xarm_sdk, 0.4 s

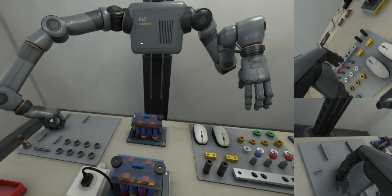R 480 -448 764, 1 0 -100, -50 87 0, 21, tips 17 28 123, 25 65 125, 6 65 124, -13 40 60. L 438 346 946, -13 27 -96, -98 11 16, 96, tips 17 13 122, 29 -106 123, 6 -107 125, -18 -107 121. Base. Camera 885 38 1190, -85 -10 -52, -11 99 -2
right.set_servo_cartesian([480.2, -448.3, 764.4, -179.7, 0.2, -150.2])
right.set_gripper_position(182)
right.move_thumb(17.1, 28.1, 123.0)
right.move_index(25.2, 65.3, 124.7)
right.move_middle(5.6, 65.2, 124.1)
right.move_ring(-13.3, 40.3, 59.8)
left.set_servo_cartesian([437.9, 345.9, 945.5, 170.6, 14.3, -98.5])
left.set_gripper_position(850)
left.move_thumb(16.9, 12.7, 122.0)
left.move_index(29.1, -106.0, 123.5)
left.move_middle(5.6, -106.9, 124.6)
left.move_ring(-18.0, -107.0, 121.0)
base.move(0.0, 0.0, 0.0)

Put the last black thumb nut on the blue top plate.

right.set_servo_cartesian([479.8, -413.2, 786.2, -179.8, 0.2, -138.3])
right.set_gripper_position(53)
right.move_thumb(17.9, 37.7, 120.6)
right.move_index(25.2, 59.8, 123.4)
right.move_middle(5.6, 59.7, 122.2)
right.move_ring(-13.4, 42.1, 56.2)
left.set_servo_cartesian([437.8, 346.0, 945.6, 170.6, 14.3, -98.5])
